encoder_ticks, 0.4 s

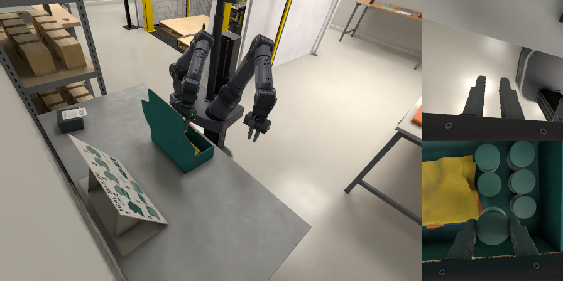R joints -82 59 -51 83 21 61 43, 403 147 114, 20 -4 -98, -17 -98 0, 41. L joints -4 -2 -42 95 -17 74 -35, 295 493 181, 0 0 -100, 1 -100 0, 18. Torso joints 425. Base. Camera 1066 757 885, -61 -39 -69, -61 78 10
1113,2722,1468,2988,2284,2748,2536,41,2006,2029,1568,3134,1851,2885,1648,18,425,0,0,2048

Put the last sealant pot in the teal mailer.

1124,2753,1479,3011,2307,2699,2523,38,2006,2029,1568,3133,1850,2886,1649,18,425,0,0,2048
